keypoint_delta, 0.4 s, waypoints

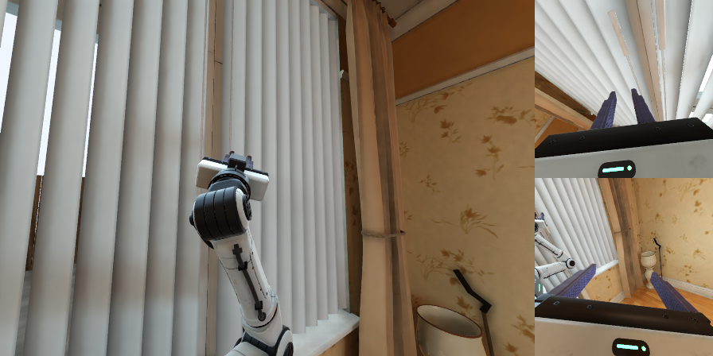R 397 195 -218, 14 14 98, 92 36 -18, 128. L -73 -96 468, -6 -47 88, -96 -23 -18, 36. Camera 1335, 0 -9 100, 100 0 0

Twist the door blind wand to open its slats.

R500500500 L373518474517599538521582517
